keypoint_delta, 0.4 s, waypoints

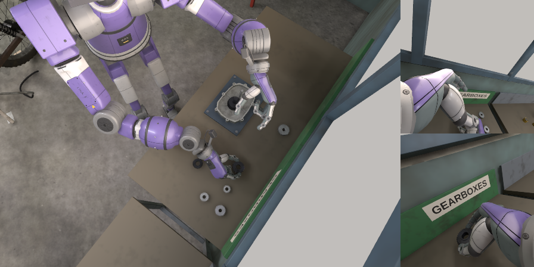R 133 1030 155, 80 60 8, 10 1 -99, 25, tips 15 18 124, 15 72 125, 6 44 65, -10 42 58. L 142 778 263, -47 58 -67, -82 0 58, 43, tips 15 -7 124, 15 -87 125, 6 -43 74, -10 -40 66. Base. Camera 1081, -1 96 27, 100 1 0

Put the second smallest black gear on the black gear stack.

R503449557488500522497499554t502514498i502486497m500501498r500501499 L500500500496499503504499498t500500500i500500500m500500500r500500500
